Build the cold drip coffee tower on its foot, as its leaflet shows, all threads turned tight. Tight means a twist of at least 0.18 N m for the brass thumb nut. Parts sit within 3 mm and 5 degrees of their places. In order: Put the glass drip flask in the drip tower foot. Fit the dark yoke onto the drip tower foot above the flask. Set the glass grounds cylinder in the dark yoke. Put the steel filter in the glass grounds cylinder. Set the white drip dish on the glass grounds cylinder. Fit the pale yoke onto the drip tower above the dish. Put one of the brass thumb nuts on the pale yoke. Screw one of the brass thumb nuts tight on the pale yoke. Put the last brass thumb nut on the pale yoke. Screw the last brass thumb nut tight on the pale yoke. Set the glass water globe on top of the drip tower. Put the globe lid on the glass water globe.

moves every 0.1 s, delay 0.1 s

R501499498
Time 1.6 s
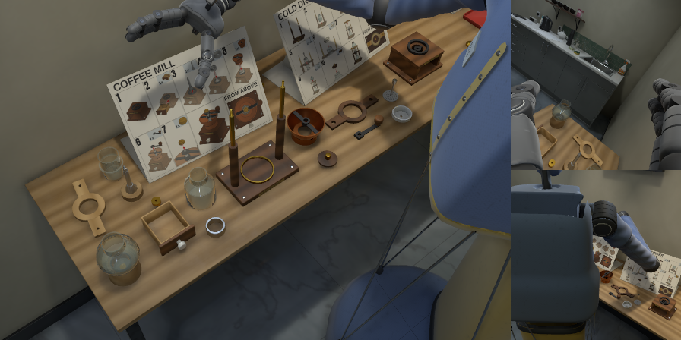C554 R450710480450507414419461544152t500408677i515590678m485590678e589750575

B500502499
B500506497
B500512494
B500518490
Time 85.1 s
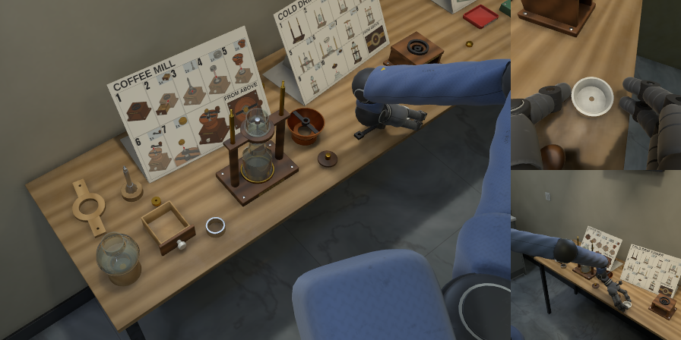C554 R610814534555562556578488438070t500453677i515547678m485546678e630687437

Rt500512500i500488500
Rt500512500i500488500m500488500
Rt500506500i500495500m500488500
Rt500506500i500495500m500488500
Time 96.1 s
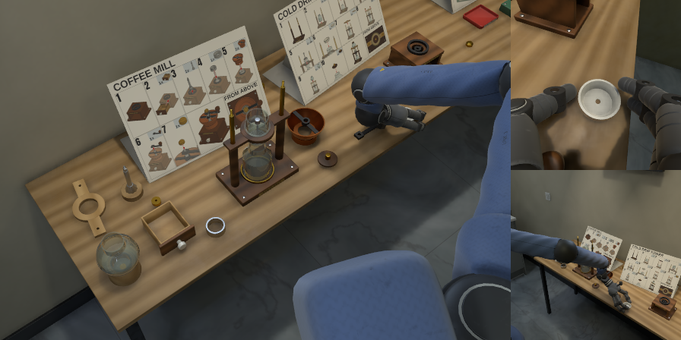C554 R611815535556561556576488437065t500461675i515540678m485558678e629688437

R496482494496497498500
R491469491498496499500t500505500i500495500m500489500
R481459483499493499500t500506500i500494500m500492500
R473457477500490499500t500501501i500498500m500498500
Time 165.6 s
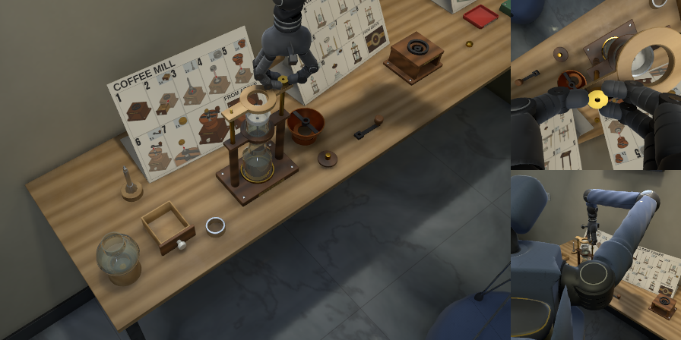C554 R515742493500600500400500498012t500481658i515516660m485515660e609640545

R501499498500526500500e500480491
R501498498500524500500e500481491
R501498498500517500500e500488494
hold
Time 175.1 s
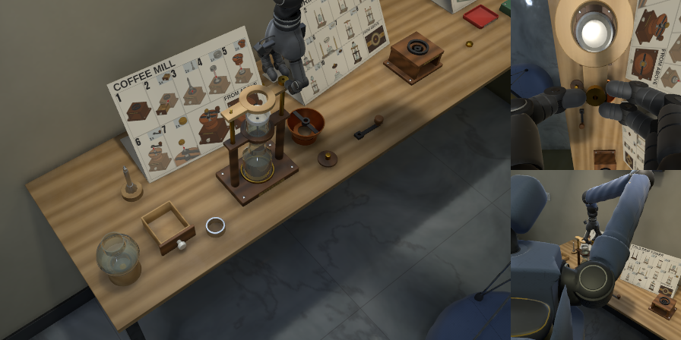C554 R515741493500600500446500584019t500476659i515520660m485516660e611613531

R501500497500506500500i500495500
R500500497499508500500i500495500
R500500497499513500500i500499500m500499500
R501499498500520500500t500504498i500498498m500497498
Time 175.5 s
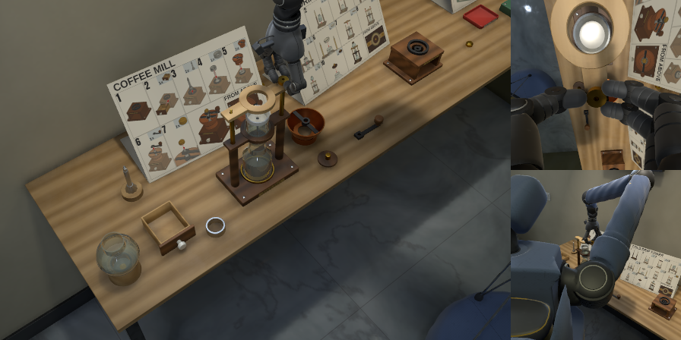C554 R514742493500600499454501589017t500477659i515516661m485517660e611614532

R501499498501530500500t500507497i500497497m500495497e497510504
R500498498500538500500t500508497i500495497m500494497
R500498499500546500500t500506498e496523511
R500498499500550500500t500506498i500495498m500493498
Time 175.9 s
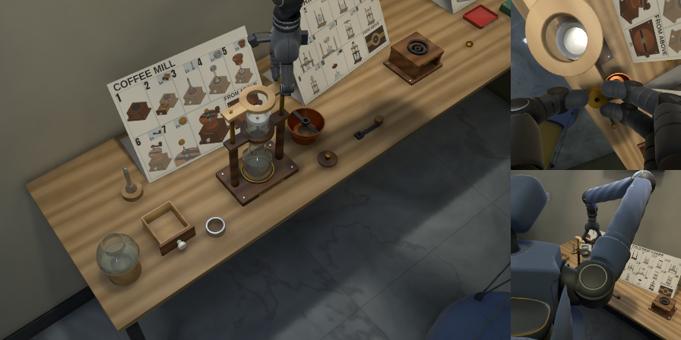C554 R514742492500600500499500600013t500480658i515515659m485516659e610618534

R500498499500551500500
R500498499500552500500t500506497i500495498
R500498499500551500500
R500498499500551500500e496516504
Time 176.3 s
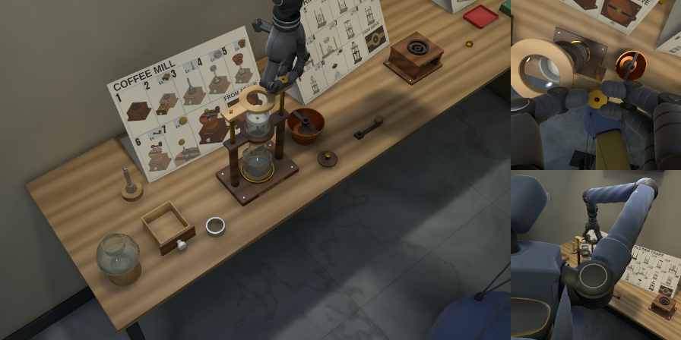C554 R514742493500600500566500575012t500480658i515515660m485515660e610626539

R500498499500551500500
R500498499500552499500
R501498500500551499500
R501498499500551500500e496513502
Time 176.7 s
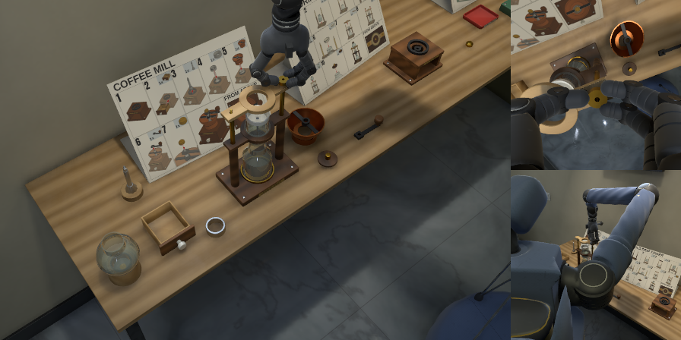C554 R514742493500600500600500501012t500480658i515515660m485515660e609634542

R500498499500551500500
R501498500500551500500
R501498500500552500500
R501498500500551500500e496512501
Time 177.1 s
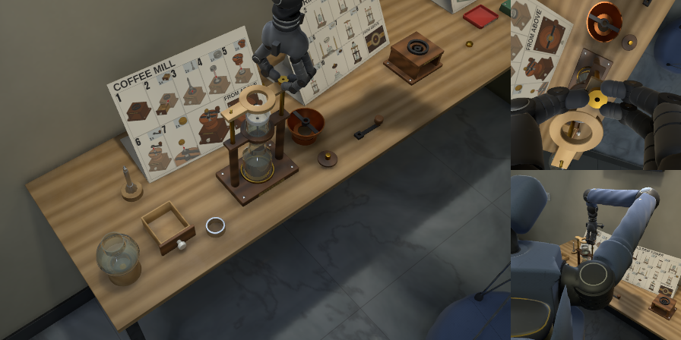C554 R514742493500600500580500440012t500480658i515515660m485516660e609638544

R501498499500549499500
R501498499500547499500e498504499
R501498499500546500500
R501498499500546500500e498503499
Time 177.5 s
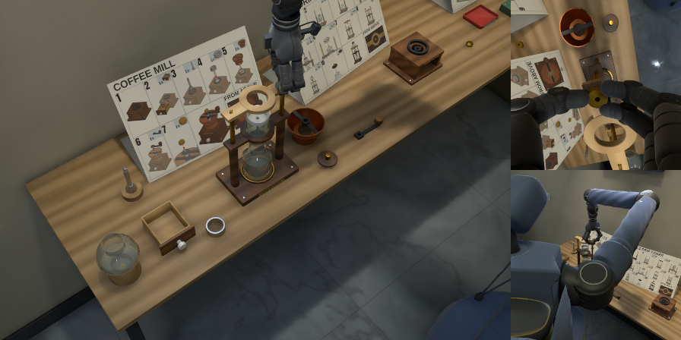C554 R514742493500600500523500403012t500481658i515515660m485516660e608641545

R501498499500546500500e499495497
R501498499500547500500
R501498499500548500500e498505500
R501498499500550500500e498506500
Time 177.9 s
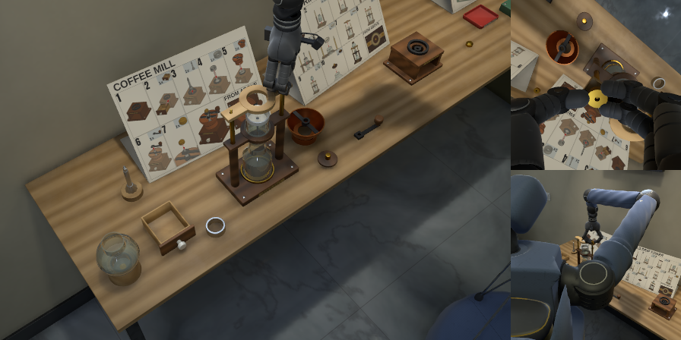C554 R515742493500600500458500409012t500480658i515515660m485515660e609640545

R501498499500550500500e498498497
R501498499499547500500e499498498
R501497498499545500500
R501498499500546500500
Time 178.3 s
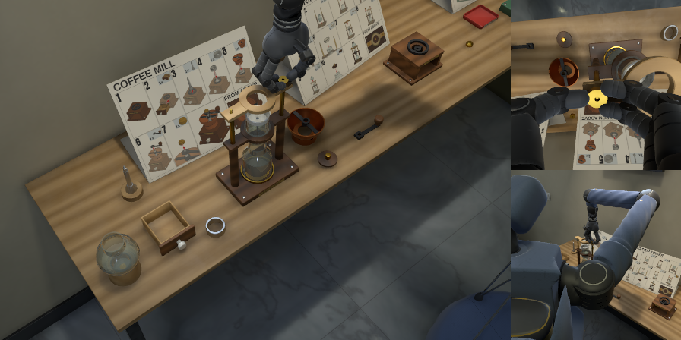C554 R515742493500600500406500466012t500480658i515515660m485515660e609641545

R501498499500545499500e498498497
R501498498500541500500e499482492
R501497498500536500500e501474490
R501498498500531500500e501476490
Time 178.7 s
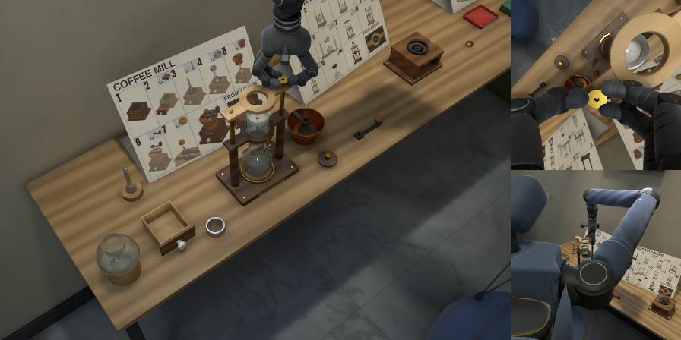C554 R515742493500600500402500518012t500480658i515515660m485515660e609638544

R501498499499528500500e500481491
R501497499500520500500
R501498499500509500500
hold
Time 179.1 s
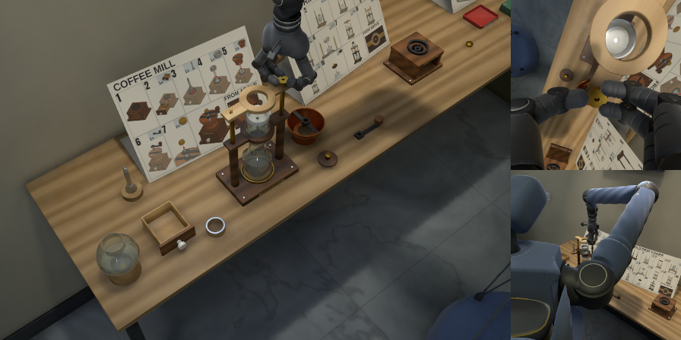C554 R515742493500600500414500551012t500480658i515515660m485515660e609630541

Rt500504499i500496498m500496497
Rm500495497
R501497499500498500500t500502499i500498499m500498499
R501497499500495500500t500500499i500501500m500500501
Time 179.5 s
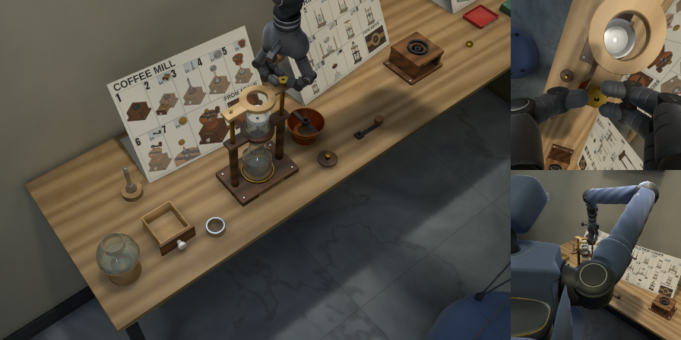C554 R515742493500600500414500551013t500480659i515515660m485515660e609630541

R501497499500491500500t500499499i500502500m500502500
R501497499500486500500t500498500i500503500m500503500
R501497499500479501500t500497500i500504500m500504500e499495496
R501498499500469501500t500495500i500506499m500507499
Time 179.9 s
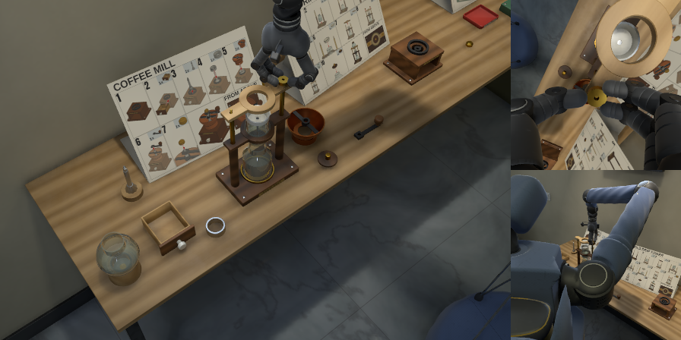C554 R515741493500600500405500532019t500477659i515518660m485518660e610628541

R502498499500460500500i500505500m500505500
R501498499500453500500t500499500i500503500e498489492
R500498499500450500500t500502500
R501498499500449500500e498486489
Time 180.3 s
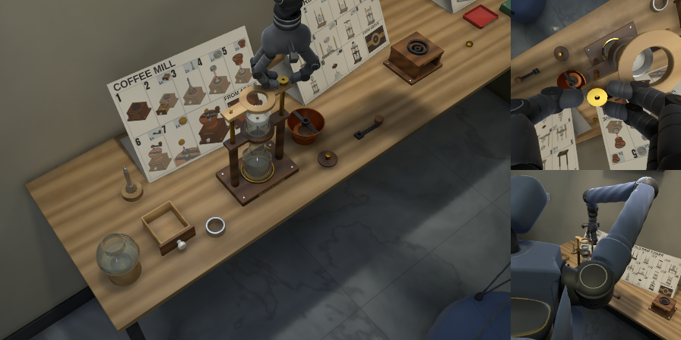C554 R515741493500600499402500478026t500474658i515523660m485522660e610625539

R501499499500448500500
R500498499500448501500e499485488
R500499500500448501500
R500498499501447501500
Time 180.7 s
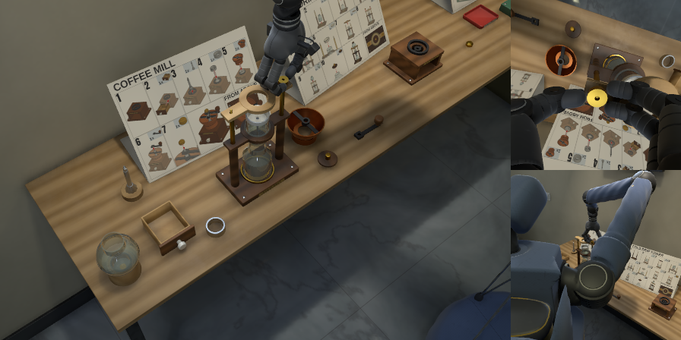C554 R514741493500600499451500413024t500476658i515523660m485523660e611616534

R501498499501446500500e497486485
R500498498500446500500
R500498498500447500500e498484483
R500499499500447501500
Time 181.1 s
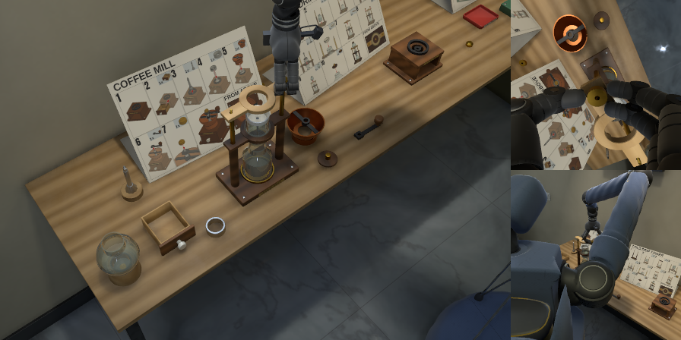C554 R514741493501600500517500402024t500476658i515523660m485523660e610611529

R501498498500446501500e498484481
R501498499500445500500
R501498498500447500500
R500498498500449501500e497493488
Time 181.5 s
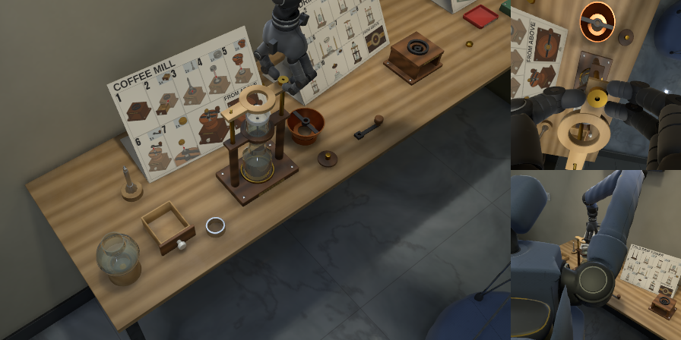C554 R514741493501600500582499443024t500476658i515523660m485523660e611603521

R501499498500450501500e497499495
R501498498500450501500e497503499
R501498498500451500500e498504501
R501498498500452501500e497504500
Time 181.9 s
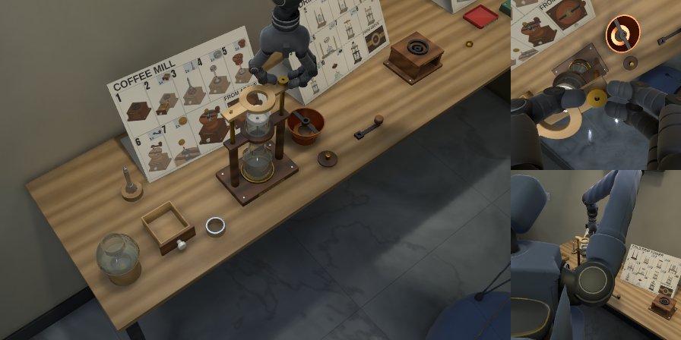C554 R514741493500600500599500511024t500476658i515523660m485523660e611600518

R501499498501451501500e497504500
R502499498501451500500e497504500
R502498498500451500500e497504500
R501498498500451500500e498504501
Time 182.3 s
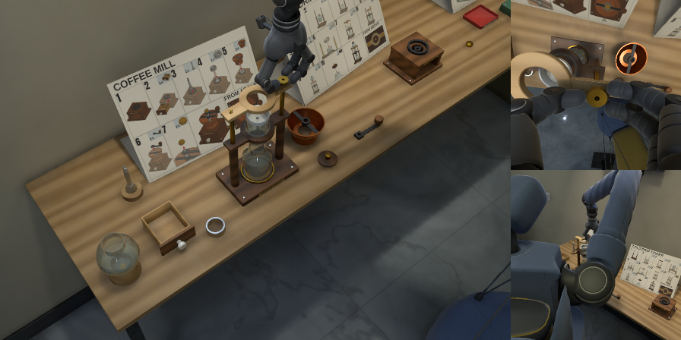C554 R514741492500600500561500579024t500476658i515523660m485523660e611600518

R501498499500451500500e498504501
R502498498500451500500e497504501
R502498499500452500500e498505503
R502499499500456501500e498511509
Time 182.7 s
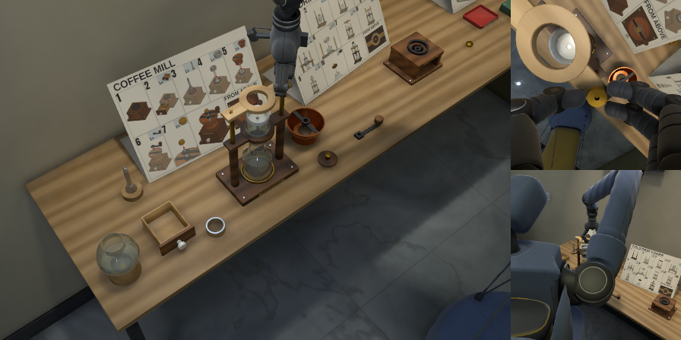C554 R514741492500600500504500600024t500476658i515523660m485523660e611600518

R501499499500462500500e498517515
R501499498500468500500e497519516
R501499499500475500500e496517513
R501499498500486500500
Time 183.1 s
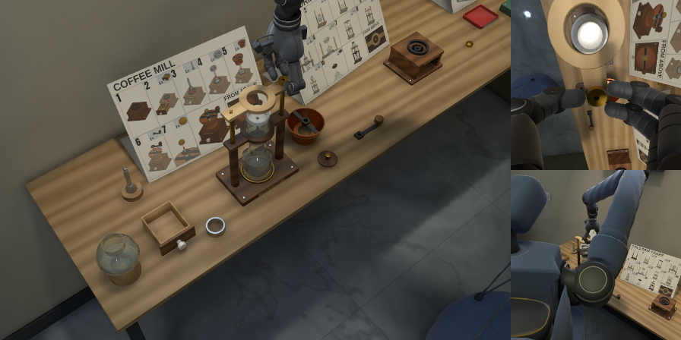C554 R515741493500600499453500588024t500476658i515523660m485523660e611604524

R501498498
hold
R501498498501500500500
hold
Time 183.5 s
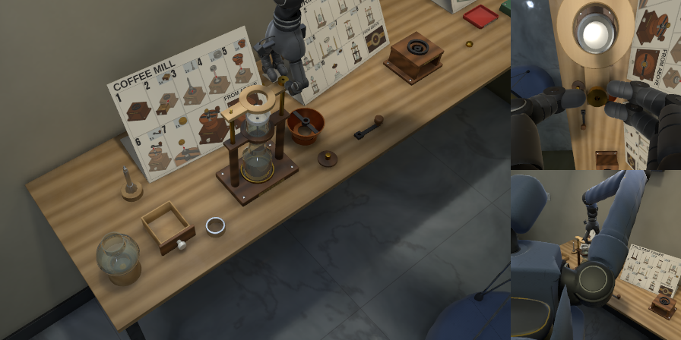C554 R515741492500600499447500585024t500476658i515523660m485523660e611606525

R501499499
Rt500505500i500495500m500495500
R501499499500502500500e497511506
R501499499500505500500i500495500m500495500e497515510
